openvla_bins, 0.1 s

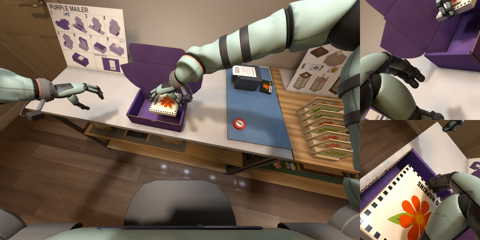R -57 -68 489, 1 51 86, -98 -18 12, 81, tips 14 -20 98, 18 99 99, 4 98 101. L -327 -68 455, 12 39 91, -68 70 -21, 50, tips 12 -8 105, 18 -70 105, 4 -70 105. Base. Head 0 49. Camera 1293, 0 -50 -86

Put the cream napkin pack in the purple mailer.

111 125 131 128 128 128 255 128 128 128 128 128 128 128 128 128 128 128 128 128 128 128 156 128 128 128 128 128 128 128 128 128 128 128 128 128 128
